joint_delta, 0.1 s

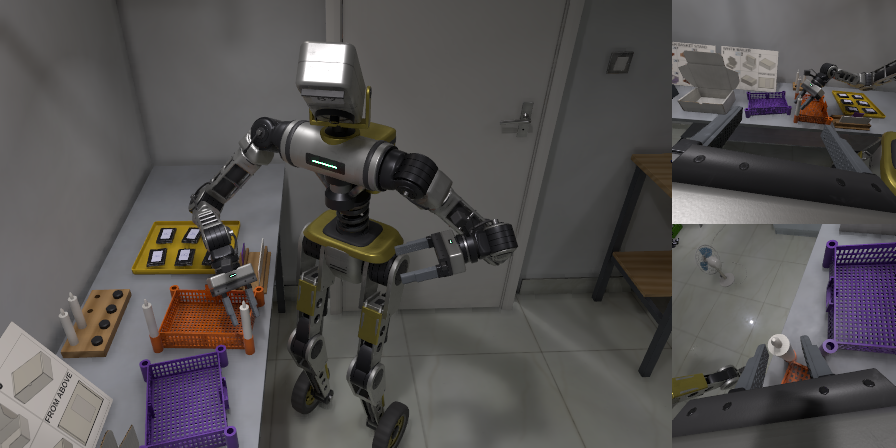R joints 28 35 -45 116 -126 67 -11, 417 -42 123, 28 59 -76, 90 -43 0, 46. L joints -30 36 64 132 -55 83 -53, 275 310 344, 56 -79 -27, -83 -54 -14, 110. Torso joints 472. Base. Camera 1125 687 1070, -70 -45 -56, -54 84 -1

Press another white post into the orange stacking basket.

R496551535556532519525500
